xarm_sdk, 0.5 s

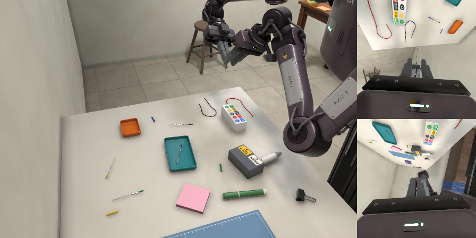R 432 -106 226, -24 88 -41, -88 -38 -28, 3. L 417 -79 223, 55 -28 -78, 79 49 38, 24. Base. Camera 497 854 673, 8 -79 -60, -99 -10 -1
right.set_servo_cartesian([432.2, -105.9, 225.9, -145.0, 60.2, -35.7])
right.set_gripper_position(21)
left.set_servo_cartesian([417.0, -79.3, 222.9, 154.1, 29.6, 108.4])
left.set_gripper_position(189)
base.move(0.0, 0.0, 0.0)

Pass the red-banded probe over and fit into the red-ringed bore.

right.set_servo_cartesian([420.0, -77.1, 205.0, -159.7, 53.1, -49.1])
right.set_gripper_position(2)
left.set_servo_cartesian([374.4, -20.1, 191.6, 147.0, 12.2, 94.5])
left.set_gripper_position(192)
base.move(-0.1, -0.1, 0.0)
